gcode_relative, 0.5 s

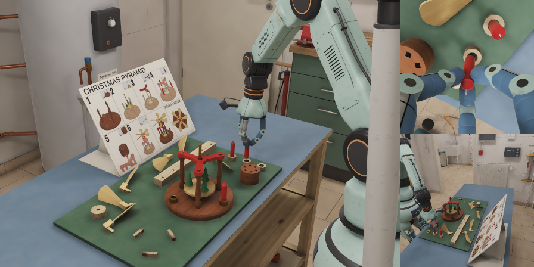R 405 -223 100, 0 10 -99, 2 -99 -10, 8, tips 0 -12 145, 11 6 146, -10 6 146. Base. Camera -161 903 738, 50 -75 -44, -83 -56 2

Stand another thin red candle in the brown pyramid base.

G91 G1 X34.7 Y85.0 Z47.7 A-1.0 B-0.4 C14.9 S0.0
